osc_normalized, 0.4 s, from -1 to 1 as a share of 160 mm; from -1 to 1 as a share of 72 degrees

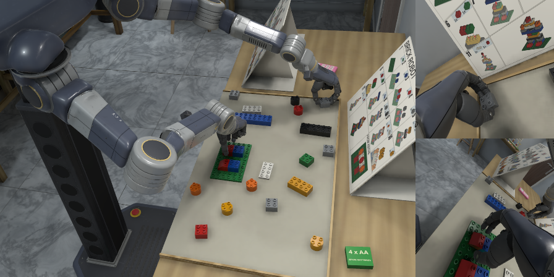R 403 66 53, 0 0 -100, 4 100 0, 47, tips 15 16 124, 24 79 125, 6 76 125, -10 41 60, -22 40 55. L 675 355 29, 0 0 -100, -95 -30 0, 28, tips 15 -24 124, 24 -67 125, 6 -66 125, -10 -41 66, -21 -39 59. Base. Camera 667 -898 976, -24 71 -67, 97 24 -9

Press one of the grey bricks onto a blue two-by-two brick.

[-0.088, -0.419, 0.116, -0.008, 0.006, -0.414, 0.10, 0.000, 0.010, 0.000, 0.000, -0.011, 0.006, 0.000, 0.000, 0.000, 0.001, 0.001, 0.005, 0.002, -0.003, 0.010, -0.160, -0.190, 0.246, -0.001, 0.000, -0.028, 0.78, 0.010, -0.101, -0.047, -0.006, 0.057, -0.017, -0.004, 0.055, -0.019, 0.000, 0.000, -0.016, 0.006, -0.007, -0.019, 0.000, 0.000, 0.000]
